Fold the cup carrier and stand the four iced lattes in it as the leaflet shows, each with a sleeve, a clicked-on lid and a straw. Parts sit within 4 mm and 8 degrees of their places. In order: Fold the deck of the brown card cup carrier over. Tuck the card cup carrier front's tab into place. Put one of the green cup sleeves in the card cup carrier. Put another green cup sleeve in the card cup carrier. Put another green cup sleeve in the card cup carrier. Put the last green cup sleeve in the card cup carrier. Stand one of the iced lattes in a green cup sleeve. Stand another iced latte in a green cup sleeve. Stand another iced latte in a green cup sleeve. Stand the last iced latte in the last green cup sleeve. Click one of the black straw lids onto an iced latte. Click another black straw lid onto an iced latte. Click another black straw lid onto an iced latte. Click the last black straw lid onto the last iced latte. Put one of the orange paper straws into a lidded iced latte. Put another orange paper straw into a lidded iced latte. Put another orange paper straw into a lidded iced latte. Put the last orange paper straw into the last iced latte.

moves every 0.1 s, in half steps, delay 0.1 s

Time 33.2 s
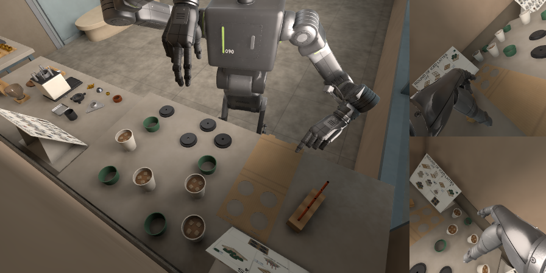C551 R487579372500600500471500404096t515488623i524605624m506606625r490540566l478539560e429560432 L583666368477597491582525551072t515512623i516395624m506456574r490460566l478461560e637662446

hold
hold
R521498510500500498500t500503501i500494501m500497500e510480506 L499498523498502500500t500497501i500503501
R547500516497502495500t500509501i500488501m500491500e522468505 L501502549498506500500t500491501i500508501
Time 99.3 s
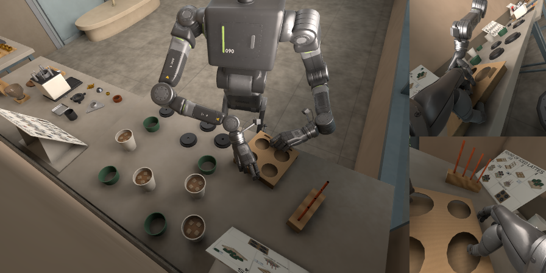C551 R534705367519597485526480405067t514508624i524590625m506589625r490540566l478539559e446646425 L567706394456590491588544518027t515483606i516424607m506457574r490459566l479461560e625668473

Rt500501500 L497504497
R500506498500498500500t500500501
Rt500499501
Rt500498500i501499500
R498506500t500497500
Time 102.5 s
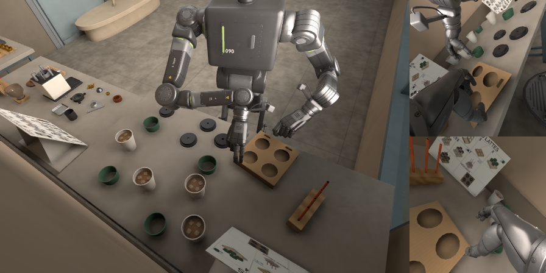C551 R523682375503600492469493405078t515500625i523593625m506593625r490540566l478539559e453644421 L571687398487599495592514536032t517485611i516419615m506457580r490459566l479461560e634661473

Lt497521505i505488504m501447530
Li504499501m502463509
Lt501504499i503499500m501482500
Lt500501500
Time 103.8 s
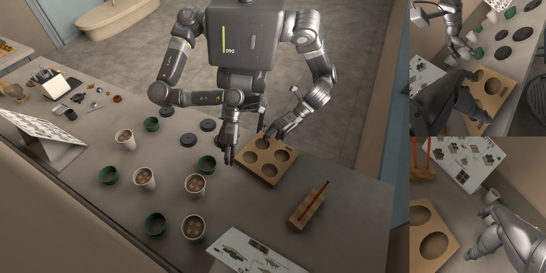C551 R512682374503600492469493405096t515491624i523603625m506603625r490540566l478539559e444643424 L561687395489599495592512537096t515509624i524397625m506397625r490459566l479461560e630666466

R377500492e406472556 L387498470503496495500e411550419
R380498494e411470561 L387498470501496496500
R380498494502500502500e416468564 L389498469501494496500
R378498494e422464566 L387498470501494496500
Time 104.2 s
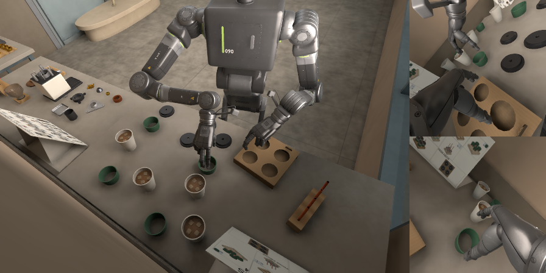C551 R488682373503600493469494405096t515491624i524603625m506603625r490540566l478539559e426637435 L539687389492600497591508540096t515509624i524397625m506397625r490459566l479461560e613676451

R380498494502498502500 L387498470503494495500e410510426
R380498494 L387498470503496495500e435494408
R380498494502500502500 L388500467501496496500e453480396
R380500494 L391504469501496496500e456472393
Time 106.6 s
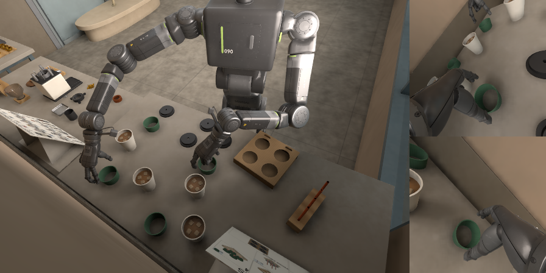C551 R375692367501600500471500404096t515491624i524603625m506603625r490540566l478539559e402621462 L487692375501600500588499547096t515509624i524397625m506397625r490459566l479461560e580667407

L502498502
R505496503 L505496503
R507494503
hold
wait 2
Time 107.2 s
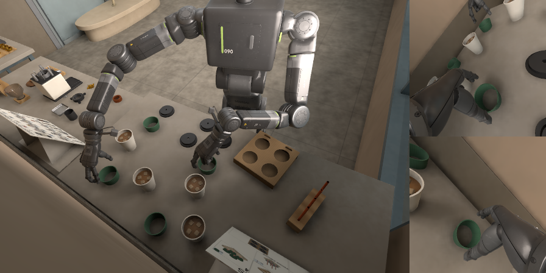C551 R376692367501600500471500404096t515491624i524603625m506603625r490540566l478539559e402621463 L487692375501600500588499547096t515509624i524397625m506397625r490459566l479461560e580667407

R506512501500500502500 L504514499
R508530500e506508489 L506530499
R508542500 L506544499500500502500
R504542501 L504546499
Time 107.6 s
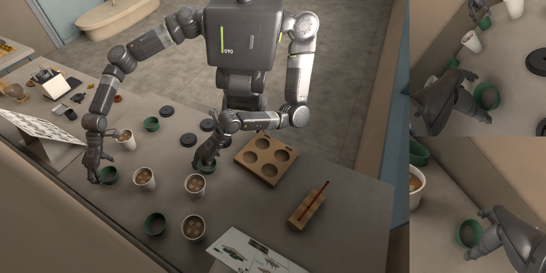C551 R376696367500600500471500404096t515491624i524603625m506603625r490540566l478539559e402622462 L487695375501600500588499547096t515509624i524397625m506397625r490459566l479461560e581667408

R504536501 L502538502
R503528503 L502528502
L502514502498500500500
hold
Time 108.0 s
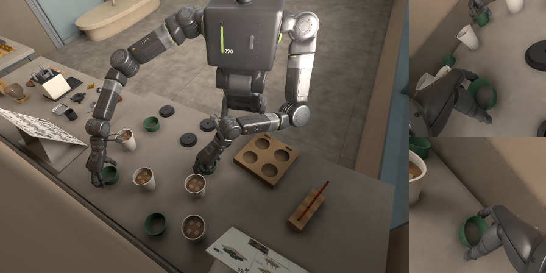C551 R377703367500600500471500404096t515491624i524603625m506603625r490540566l478539559e404625460 L487703374500600501588499547096t515509624i524397625m506397625r490459566l479461560e582669410

hold
Rt500505501i500499500m500497500 Lt500497500i500503500m500503500
Rt500511501i500493500m500491500 Lt500491500i500508500m500509500
Rt500512501i500489500m500488500 Lt500488500i500512500m500512500
R502498502t500504500i500490500m500495500 Lt500497500i500501500m500501500
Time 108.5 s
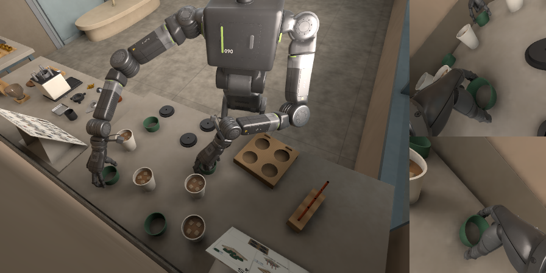C551 R377703367500600500471500404090t515495625i523600626m506600625r490540566l478539559e404625460 L487703374500600500588500547090t515505624i524401626m506400625r490459566l479461560e582669411

Rt500503499i500496499m500495500 Lt500492501i500504501m500504500r500500498l500500498
Rt500501500i500501500m500499500 Lt500497500i500504500m500504500r500501500l501500500
Rt500506500i500499500m500496500r500500499l501500499 Lt500494500i500504500m500504500
Rt500510501i500497501m500495500r500500497l501500497 Lt500492500i500504500m500503500r500500498l500499498
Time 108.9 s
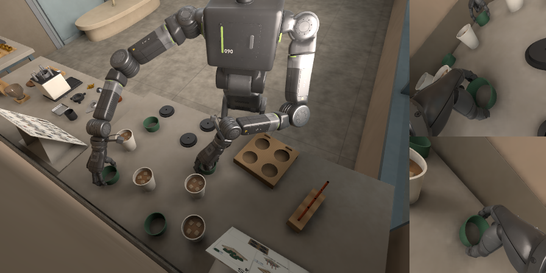C551 R377703367500600500471500404076t515501624i523592625m506592625r490540566l478539559e404625460 L487703374500600500588500547075t515497625i524407626m506407625r490460565l479461559e582669411

R502492502t500511501i500495501 L502494502t500487500i500504500m500504500r500500497l500500497
R504468501500498500500t500512500i500494500m500492499r500500497 L502474502l501500497
R508438500r500500497l500500498 L504448501500502500500t501488500i499507501m500506500r500500497l501499498
R526410505500494500500t500510500l500500498 L516422497500506500500t501490500r500500497l501499498
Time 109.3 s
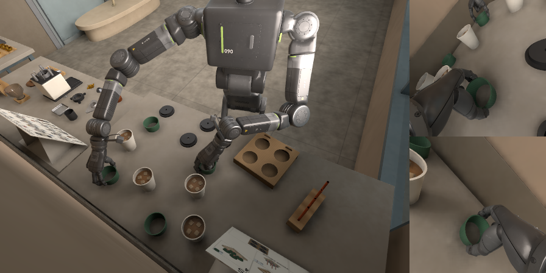C551 R377701367500600500471500404072t515505625i524591626m506591625r490540563l479539557e404624460 L487702374500600500588500547071t515494625i524408625m506409625r490460563l479461557e582669410

R545400511500494500500t500509500r500500497l500501498 L531410493500508500500t501493500i500505500m500504500l500500498
R573406515500492500500t500506500i500498500m500496500r500500497l500501498 L554410484500510500500t500495500i500503500m500502500r500500497l500500498
R594424518500492500500t500504500i500499500m500498500l500501498 L573422478500512500500t500496500i500502500r500499498
R611444521502490500500t500502500r499501499e488472529 L590440472502512500500t500498500i500501500m500501500l500499499
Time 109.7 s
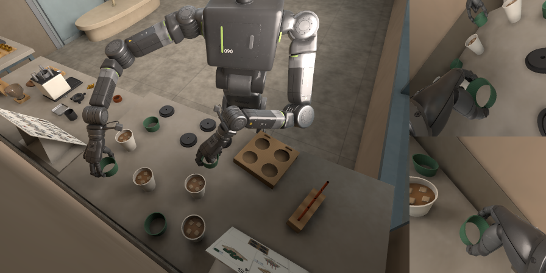C551 R384684368500600500475500403069t515506625i524589625m506589625r491540559l479540554e399617468 L492686373500600500590500543069t515494625i524410625m506410625r490460560l479460554e585665404

R620460523502490500500t500501500i500500501m500499500r499502500e492480520 L597452468502514500500r500499501l500500501
R624472522502490500500t500500501i500501500r500501502l500500502e495488515 L601466467502514500500t500499500i500501500m500500499r500499502l500500502
R624480524500490500500t500499500r500500503 L603474467500514500500r500500503
R624488524500488500500t500502500i500499500m500498501l501499503 L606482469500512500500t500499500l501500502
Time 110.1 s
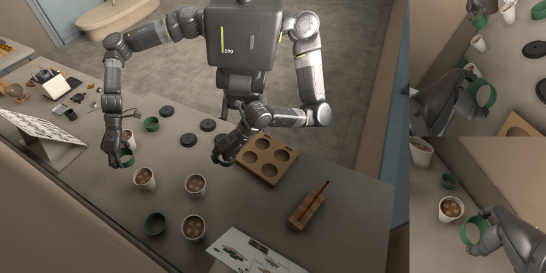C551 R406675372499600500481500402071t515504625i524590626m506590625r490542559l478541553e398613472 L510676367500600500594500535070t515494624i524409625m506410625r490459560l478460554e599660400

R624492524500488498500t500507500i500497500m500496500 L607486466500512500500i499500500r500500502
R626496524500488498500t500511500i500495500m500494500r500500499l500500499 L601492467500512500500t500499500i500499500m500500501r500500502l500501502
R624498524502490500500r500500497 L594496471500510500500
R626498524502490500500t500507500i500497500m500496500l500500498e512516461 L577498477500508500500
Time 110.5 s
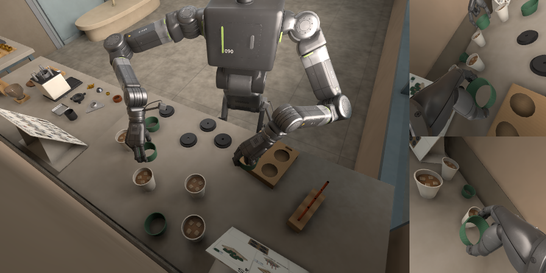C551 R430674377500600500489499401069t515505625i524589625m506589625r490541561l479540556e398614471 L531673360500600500596500527071t515495624i523409625m506409625r490459563l479460557e615655401

R624498524500490500500t500505500i500498500m500497500r500501498l500501498e515520456 L556498484i500501500
R624498524500488500500t500503500i500499500m500498500l501500499e519522449 L531500491i500502500m500501500
R622500524500488500500t500502500r500500501l501500501e526528441
R624498524502488498500t500501500i499500500r500500502e532530433 Lt500498500
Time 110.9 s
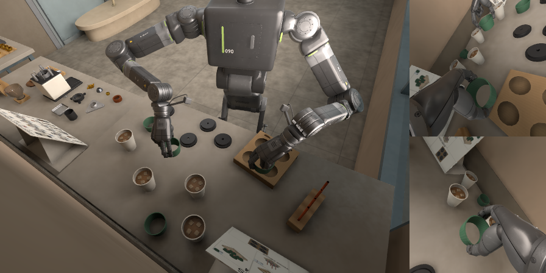C551 R454674381499600500496500400069t515505625i524589625m506589625r490542558l478541553e401618463 L542673356500600500597500523071t515495624i524408625m506409626r490459564l478461558e624651404

R624500524502488498500m500499500r500499503l500499502e539534428
R622498522500488500500t501501500l500499502e547534424
R624498524500488500500r500499502l500499502e556534420 Lt500499500
R624498524500490500500i501500500r500500502l500500502e568534418 Li500501500
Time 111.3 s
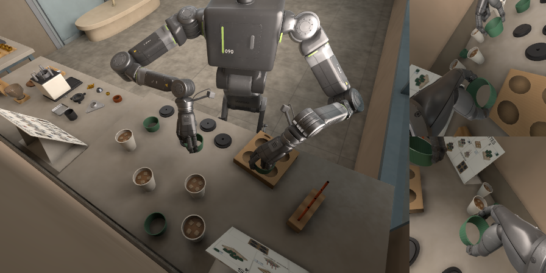C551 R478674385500600500504500400070t515504624i523589625m506589625r490541561l479540555e408625449 L542674356500600500597500523071t515495624i524409625m506409626r490459564l478461558e624652404

R624498524500490500500t500501500r500500502e578534417 Lr500500501
R622498524500490500500t499501500e587534420
R622498524500490500500r500500501l501500501e594532424 Ll501500501
R622500524500490500500e601530431
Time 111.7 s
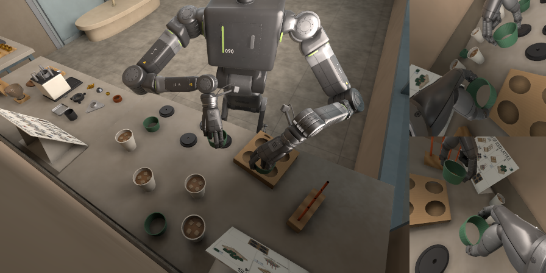C551 R503674389500600500511500401071t516504624i524590625m506589625r490541563l478540557e423631433 L542674356500600500597500523071t515495624i524409625m506409626r490459564l478461558e624651404

R622502524500490500500r500500501e607526438
R623504526500490500500m500499500e613524446
R620506525500490500500e613522457
R616510524498490498500e612520467
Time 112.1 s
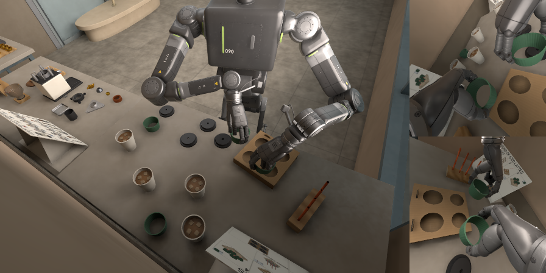C551 R527675394499600501517501401071t515503624i524590625m506589625r490541564l479539558e444637421 L543674356500600500597500523071t515495624i524409625m506409626r490459565l479461558e624651404

R608516523500492498500e606520479
R582522519500494498500t500502500
R556524512e554526504
R524516507e526522509
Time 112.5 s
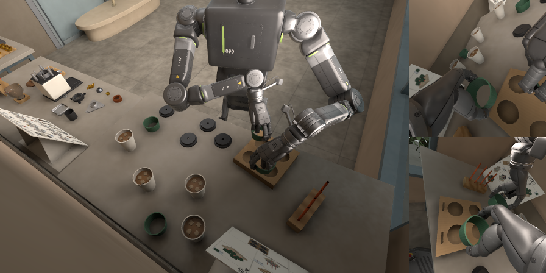C551 R548678398500600500523500403071t515503624i524590625m506589625r490541564l479539558e464640416 L543674356500600500597500523071t515495624i524409625m506409626r490459565l479461558e624651404

R507506505e511512506
Re502502502
hold
hold
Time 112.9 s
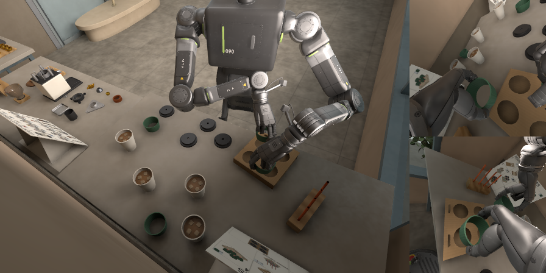C551 R551680398500600500523500403071t515503624i524590625m506589625r490541564l479539558e467643417 L543674356500600500597500523071t515495624i524409625m506409626r490459565l479461558e624652404

hold
hold
R497498503 L497498503
R495498503
hold
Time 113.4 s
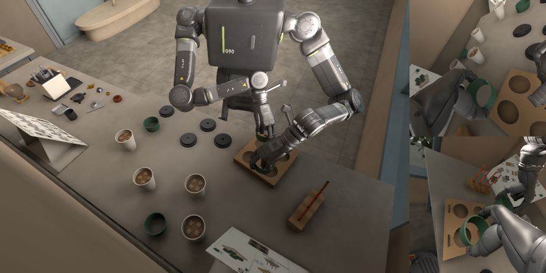C551 R551680398500600500523500403072t515503624i524590625m506589625r490541564l479539558e467643417 L542674356500600500597500523071t515495624i524409625m506409626r490459565l479461558e624652404

hold
R498500502
hold
hold
R498516502e501518512
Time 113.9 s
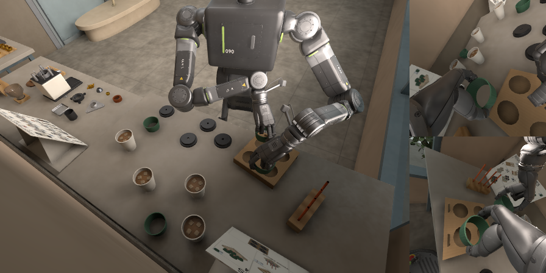C551 R551680398500600500523500403072t515503624i524590625m506589625r490541564l479539558e466643417 L542674356500600500597500523071t515495624i524409625m506409626r490459565l479461558e624652404

R498538502e500538527
R498554502e499544531
R499556504
R498546502
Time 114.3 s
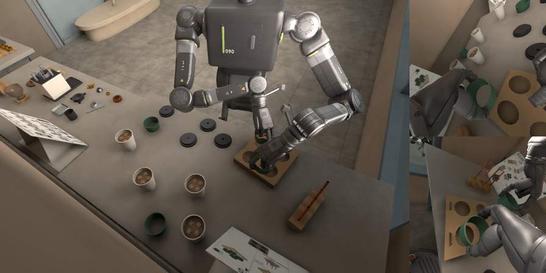C551 R551687398500600500523500403072t515503624i524590625m506589625r490541564l479539558e466649421 L542674356500600500597500523071t515495624i524409625m506409626r490459565l479461558e624652404

R498534502m500499500 L498496502
R498518500t500501500
Rt500499500m500501500
Ri500501500
